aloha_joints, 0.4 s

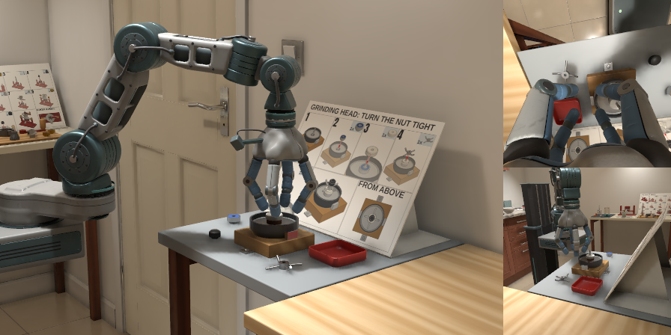R joints 56 -8 23 83 0 73 -89, 433 -453 113, 0 0 -100, 77 64 0, 49, tips 0 -34 158, 34 0 157, 0 34 157, -34 0 157. Torso joints 513. Base. Camera -410 -1645 523, 53 82 -22, 84 -54 0
[0.979, -0.138, 0.404, 1.457, 0.008, 1.277, -1.546, 0.31, 0.000, -0.034, 0.158, 0.034, 0.000, 0.157, 0.000, 0.034, 0.157, -0.034, 0.000, 0.157, 0.513, 0.000, 0.000, 0.000]

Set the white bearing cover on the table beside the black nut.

[0.949, -0.255, 0.314, 1.577, 0.005, 1.246, -1.547, 0.31, 0.000, -0.034, 0.158, 0.034, 0.000, 0.157, 0.000, 0.034, 0.158, -0.034, 0.000, 0.157, 0.512, 0.000, 0.000, 0.000]
